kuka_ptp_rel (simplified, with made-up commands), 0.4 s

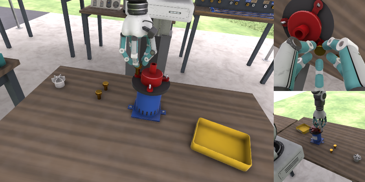R joints -1 23 119 9 37 103, 525 31 207, 3 10 -99, -34 -93 -10, 32, tips 0 -24 147, 23 -7 147, 14 19 147, -14 19 147, -23 -8 147. Torso joints 776. Base. Camera 1047 107 475, -79 -11 -60, -19 98 7

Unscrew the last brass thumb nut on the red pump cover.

PTP_REL {A1 0.12, A2 0.33, A3 -0.06, A4 0.40, A5 -0.14, A6 41.57}
GRIP(31.9)
